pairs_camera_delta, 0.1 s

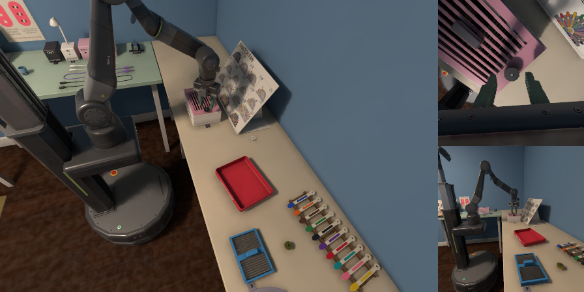R -59 -196 957, -7 62 78, 92 34 -18, 44. Base. Camera 749, 7 -62 -78

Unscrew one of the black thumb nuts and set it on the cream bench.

position x=+1 y=+7 z=+8 rotation rx=-1.7 ry=+14.5 rz=+18.4
